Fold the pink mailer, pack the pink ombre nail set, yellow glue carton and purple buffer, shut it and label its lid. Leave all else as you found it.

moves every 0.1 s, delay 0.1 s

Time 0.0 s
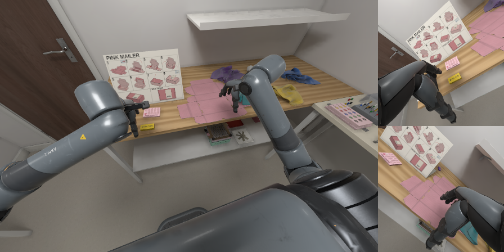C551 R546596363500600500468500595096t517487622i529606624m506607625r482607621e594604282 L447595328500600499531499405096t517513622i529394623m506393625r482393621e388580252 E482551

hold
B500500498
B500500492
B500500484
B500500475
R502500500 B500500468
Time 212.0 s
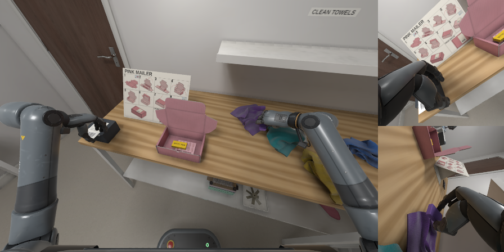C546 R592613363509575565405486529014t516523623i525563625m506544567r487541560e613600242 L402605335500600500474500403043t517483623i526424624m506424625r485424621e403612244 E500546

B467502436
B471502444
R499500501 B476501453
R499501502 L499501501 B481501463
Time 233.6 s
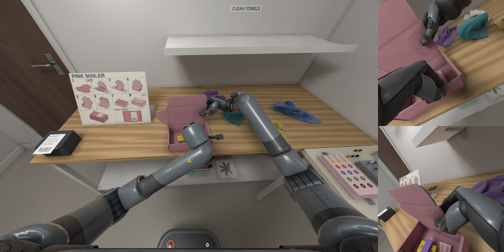C546 R514605376416547473470500595003t516528622i523547623m506548623r487548620e589601281 L513628341514599502511500401000t517462623i524449625m506448624r487449621e439616271 E500546

R497500498500510501500t502523493i499484493m500491497r500499500
R497500498500509500500t503526491i499483491m500490495r500498499
R497501498500507500500t504529489i498481490m500489494r500497499
R497501498500505500500m500489493r500496498
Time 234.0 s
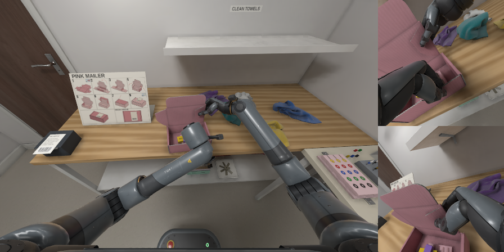C546 R513605375413547486484500599002t515529622i523546623m506547625r487549620e591604276 L513628341514599502511500401000t517462623i524448625m506448624r487449621e439616271 E500546

R498501499500503500500
Rm500488493
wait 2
Li498519491m500501500r500502499
hold
Rt506529489i499483491m500487492 L500503500
hold
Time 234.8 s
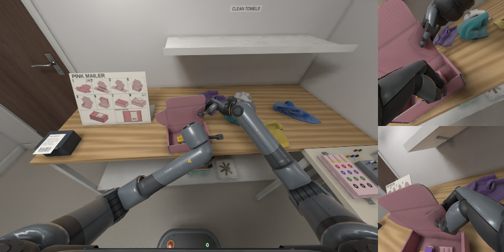C546 R513605375412547490488500599002t515528623i523546623m506547625r487550621e591605274 L513628341514599502511500401000t517462623i524448625m506447624r487449621e439616271 E500546

hold
Rt504520495i499489495m500491495r500497499
Rt501505499i500497499m500498499r500499500
Rt500499500i500501500m500501500r500501500
Rt500499500m500502500r500502500
Rt500499500i500502501m500502500r500502500
Rt500499500i500504501m500503500r500503500
Rt501495500i501512501m500509500r499508500
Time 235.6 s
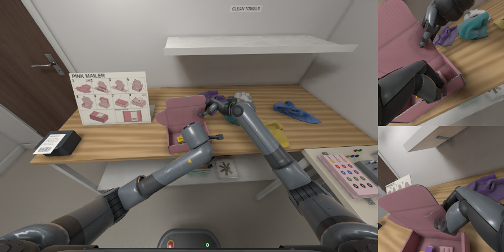C546 R513605375412547490489500599006t514525623i523546623m506549625r487551621e591605274 L513628341514599502511500401000t517462623i524448625m506447624r487449621e439616271 E500546

Rt502490500i502525499m500515500r499514500
Rt503487500i503528497m500519500r498517500
Rt503489500i502519499
Ri500505501
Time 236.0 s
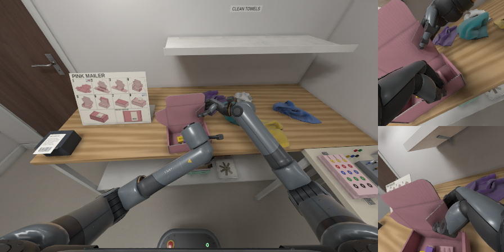C546 R512605375412547490488500599033t516516623i525567623m506564625r486565621e591605274 L513628341514599502511500401000t517462623i524448625m506447624r487449621e439616271 E500546

Ri500497502m500502500
Rt501500500
Rt501502501
Rt501504500
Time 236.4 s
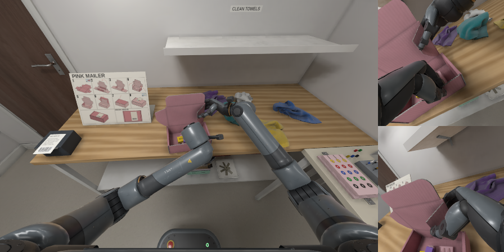C546 R513605375412547490488500599046t517509623i526572624m506571625r485571621e591605274 L513628341514599502511500401000t517462623i524448625m506447624r487449621e439616271 E500546

Rt500504500
Rt500504500
Rt500504500
Rt500504500
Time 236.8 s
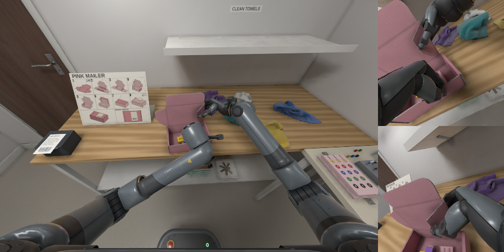C546 R513605375412547490488500599042t518512623i526571624m506571625r485571621e591605274 L513628341514599502511500401000t517462623i524448625m506447624r487449621e439616271 E500546

Rt499504500
hold
hold
hold
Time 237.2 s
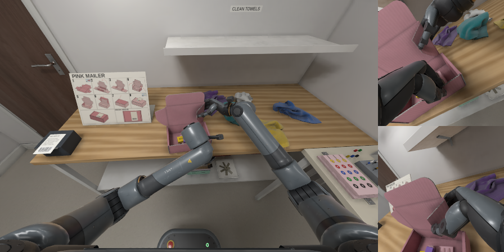C546 R512605375412547490488500599039t517515623i526571624m506571625r485571621e591605274 L513628341514599502511500401000t517462623i524448625m506447624r487449621e439616271 E500546

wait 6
Rt499501501
hold
hold
hold
hold
R502500499t500500499
R508500494 Li498520490r500501500
R516500491t500499500
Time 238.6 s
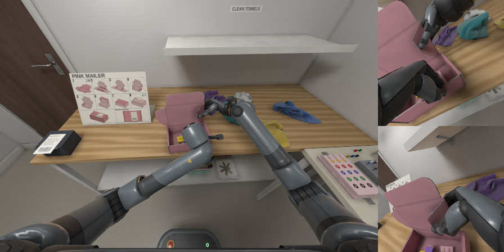C546 R513605375412547490488500599039t516516624i526571624m506571625r485571621e591605274 L513628341514599502511500401000t517462623i524448625m506447624r487449621e439616271 E500546

R524500494
R529500497500500499500t501502500 L500503500
R534499496500500496500t501508500
R534499491501499492500t501513498i500495499m500497499r501494500 L500503500500501500500
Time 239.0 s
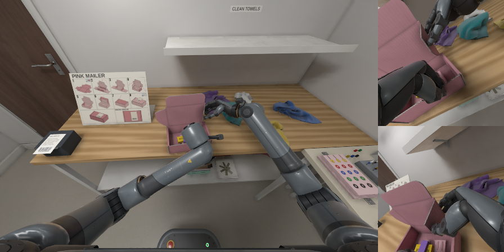C546 R522605372413548490489500599040t516515624i526571625m506571625r485571621e596605270 L513628341514599502511500401000t517462623i524448625m506447624r487449621e439616271 E500546

R533498486502499487500t501521496i499489498m500494499r500500501 L500503501
R529497483502499485500t500501500i500501500m500501500r500501500 L500503503
R524497483501499486500 L500503505500502500500
R519498487501499489500 L500503505
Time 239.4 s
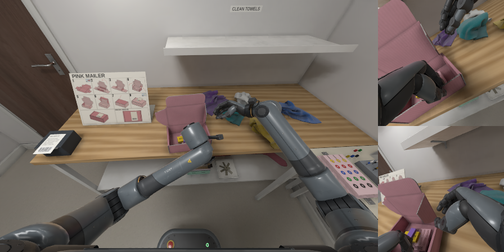C546 R536604367422562491488499599018t517531622i525564623m506568624r485570621e605600264 L513628342514599502511500401000t517462623i524448625m506447624r487449621e439616271 E500546

R510499494501499494500 L500503504
R503500499500499498500 L500503503499501500500
R500501501
hold
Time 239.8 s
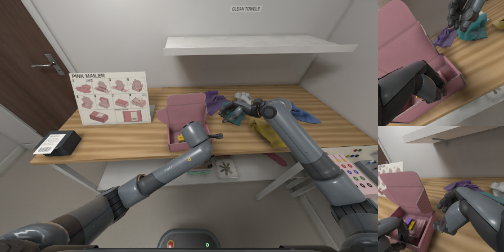C546 R542604363429570491487499599032t517523624i526571624m506571624r485571621e609598261 L513628343514599502509500400000t517462623i524448625m506447624r487449621e439616272 E500546

L499503501
hold
Lt503481493i499513495
Lt501495499i500503499m500501500r500501500
Lt500501500i500499500m500499500r500499500
Lt500501500i500499500m500498500r500498500
Lt500501500i500498500m500497500r500497500
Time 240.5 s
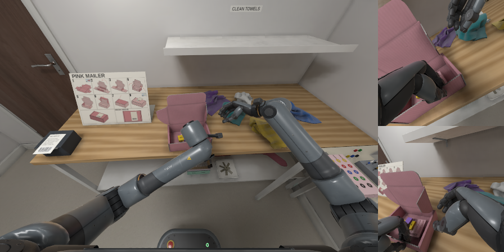C546 R542604363429570491487499599032t517523624i526571624m506571624r485571621e609598262 L513628343514599501508500400000t517463624i524447625m506447624r487449621e439616272 E500546

Lt500502499i500498499m500497500r500497500
Lt500506499i501490499m500493500r499491500
Lt500510499i501488499m500491500r499489500
L500500500t500507500i501491500m500492500
